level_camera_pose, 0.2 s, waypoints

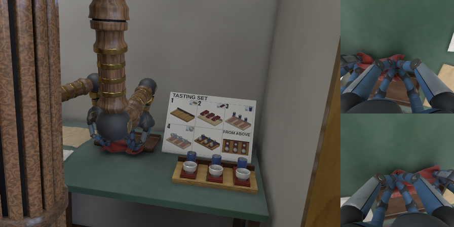R -127 568 1364, -17 99 3, -57 -12 81, 0, tips 0 -9 178, 13 4 179, -4 10 178, -13 0 181. L -264 568 1389, 17 98 -3, -80 12 -59, 6, tips 0 10 178, 11 -3 178, -1 -16 176, -14 -1 178. Base. Camera 617, 2 28 96, 100 -6 0
R468642591483599503443488581000t500500500i500500500m500500500r500500500 L434642597517598497420512441006t500500500i500500500m500500500r500500500 B500500500

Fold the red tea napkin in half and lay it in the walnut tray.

R468642589483598503444488582000t500527481i462496469m505463471r543500467 L434642595518598497419513442000t500475482i462504470m501532476r538502471
